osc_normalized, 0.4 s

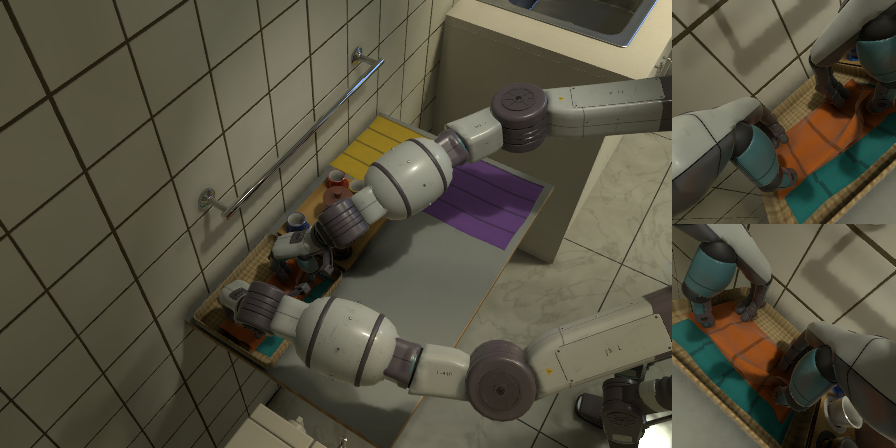R 924 233 26, -1 0 -100, 100 1 -1, 34, tips 22 32 153, 30 85 154, 6 87 154. L 977 383 28, 1 0 -100, -89 45 -1, 48, tips 21 -22 153, 30 -91 155, 6 -92 155. Base. Camera 507 987 1278, 24 -58 -78, -94 -35 -2

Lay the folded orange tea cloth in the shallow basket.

[-0.002, 0.000, 0.000, 0.000, 0.000, 0.000, 0.13, -0.001, -0.057, 0.000, 0.000, 0.063, 0.003, 0.000, 0.045, 0.004, 0.000, 0.000, 0.000, 0.000, 0.000, 0.000, 0.13, 0.000, 0.000, 0.000, 0.000, 0.000, 0.000, 0.000, 0.000, 0.000, 0.000, 0.000, 0.000]
